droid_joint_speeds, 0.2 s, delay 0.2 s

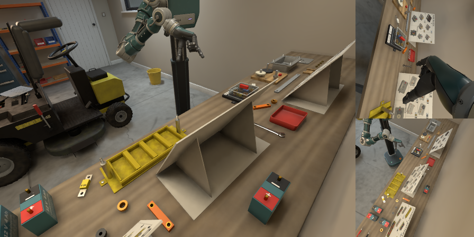R joints 36 36 -34 124 56 -74 -45, 501 -37 269, 57 0 -82, 0 100 0, 72, tips 15 -12 123, 15 106 124, 6 43 74, -10 40 66, -21 39 60. Torso joints 810. Base. Camera 1280 -206 488, -81 8 -58, 16 98 -8

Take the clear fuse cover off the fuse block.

[0.00, 0.00, 0.00, 0.00, 0.00, 0.00, 0.00, 0.25, 0.000, 0.000, 0.000, 0.000, 0.000, 0.000, 0.000, 0.000, 0.000, 0.000, 0.000, 0.000, 0.000, 0.000, 0.000, 0.000, 0.000, -0.005, 0.59]
